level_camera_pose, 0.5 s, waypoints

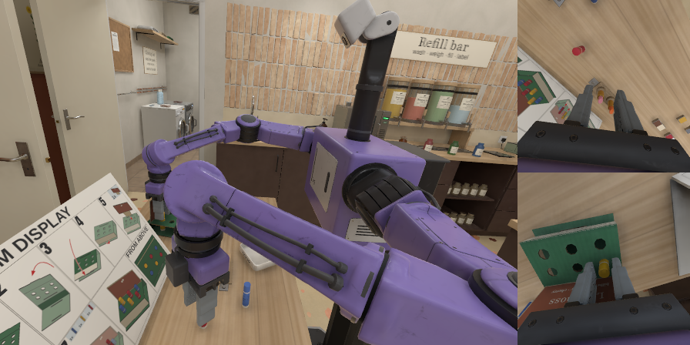R -287 443 703, -1 100 0, -16 0 -99, 28. L -68 356 293, 0 100 0, 66 0 -75, 35. Base. Camera 512, 3 36 93, 100 -9 0
R428611426499600500484500401028 L483589323500600500566500425035 B500500500

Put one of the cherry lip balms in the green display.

R444601439500600500484500401032
